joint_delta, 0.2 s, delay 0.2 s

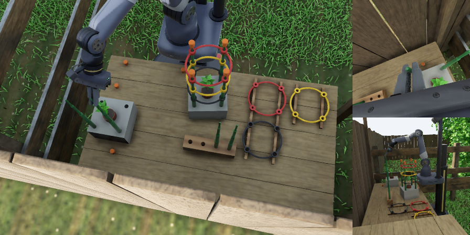R joints 26 19 81 17 46 152, 568 -199 1115, 60 -6 -80, -11 -99 0, 6. Torso joints 469. Base. Camera 898 245 2087, -31 -14 -94, -20 98 -8

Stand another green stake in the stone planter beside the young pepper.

R501526557529422460495 B500500500
